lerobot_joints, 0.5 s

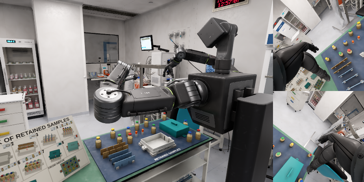R joints 116 44 -93 100 80 -81 57, 565 -173 1361, 0 0 -100, 100 0 0, 81, tips 13 -11 103, 20 89 104, 5 90 105, -8 34 55, -18 32 50. L joints 59 84 -38 127 75 -80 42, 448 327 1276, 0 0 -100, -100 0 0, 81, tips 13 11 103, 20 -89 104, 5 -90 105, -8 -33 56, -18 -32 50. Torso joints 906. Base. Camera -328 693 1515, 82 -52 -22, -54 -84 1
{"right_j1.pos": 116.1, "right_j2.pos": 44.2, "right_j3.pos": -92.8, "right_j4.pos": 99.8, "right_j5.pos": 80.4, "right_j6.pos": -81.2, "right_j7.pos": 56.5, "right_grip.pos": 100, "right_thumb_x.pos": 12.6, "right_thumb_y.pos": -10.6, "right_thumb_z.pos": 103.2, "right_index_x.pos": 19.8, "right_index_y.pos": 88.9, "right_index_z.pos": 104.3, "right_middle_x.pos": 5.2, "right_middle_y.pos": 89.6, "right_middle_z.pos": 105.3, "right_ring_x.pos": -8.5, "right_ring_y.pos": 33.9, "right_ring_z.pos": 55.4, "right_little_x.pos": -17.7, "right_little_y.pos": 32.4, "right_little_z.pos": 50.2, "left_j1.pos": 58.6, "left_j2.pos": 83.8, "left_j3.pos": -38.4, "left_j4.pos": 127.2, "left_j5.pos": 75.1, "left_j6.pos": -80.3, "left_j7.pos": 41.7, "left_grip.pos": 100, "left_thumb_x.pos": 12.7, "left_thumb_y.pos": 10.6, "left_thumb_z.pos": 103.2, "left_index_x.pos": 19.8, "left_index_y.pos": -89.0, "left_index_z.pos": 104.3, "left_middle_x.pos": 5.3, "left_middle_y.pos": -89.5, "left_middle_z.pos": 105.2, "left_ring_x.pos": -8.3, "left_ring_y.pos": -33.4, "left_ring_z.pos": 55.8, "left_little_x.pos": -18.1, "left_little_y.pos": -32.5, "left_little_z.pos": 50.5, "t1.pos": 905.9, "forward.pos": 0.0, "left.pos": 0.0, "turn_left.pos": 0.0}

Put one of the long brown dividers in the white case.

{"right_j1.pos": 115.9, "right_j2.pos": 44.3, "right_j3.pos": -92.9, "right_j4.pos": 99.3, "right_j5.pos": 80.4, "right_j6.pos": -80.9, "right_j7.pos": 56.0, "right_grip.pos": 100, "right_thumb_x.pos": 12.5, "right_thumb_y.pos": -10.3, "right_thumb_z.pos": 103.3, "right_index_x.pos": 19.9, "right_index_y.pos": 89.0, "right_index_z.pos": 104.3, "right_middle_x.pos": 4.8, "right_middle_y.pos": 89.6, "right_middle_z.pos": 105.3, "right_ring_x.pos": -8.5, "right_ring_y.pos": 33.6, "right_ring_z.pos": 55.6, "right_little_x.pos": -17.1, "right_little_y.pos": 32.4, "right_little_z.pos": 50.4, "left_j1.pos": 58.8, "left_j2.pos": 82.7, "left_j3.pos": -38.5, "left_j4.pos": 126.9, "left_j5.pos": 74.5, "left_j6.pos": -81.1, "left_j7.pos": 41.8, "left_grip.pos": 100, "left_thumb_x.pos": 12.7, "left_thumb_y.pos": 10.4, "left_thumb_z.pos": 103.3, "left_index_x.pos": 19.9, "left_index_y.pos": -89.0, "left_index_z.pos": 104.3, "left_middle_x.pos": 4.8, "left_middle_y.pos": -89.6, "left_middle_z.pos": 105.2, "left_ring_x.pos": -8.4, "left_ring_y.pos": -33.6, "left_ring_z.pos": 55.6, "left_little_x.pos": -18.0, "left_little_y.pos": -32.5, "left_little_z.pos": 50.4, "t1.pos": 905.8, "forward.pos": 0.4, "left.pos": -1.5, "turn_left.pos": 0.1}
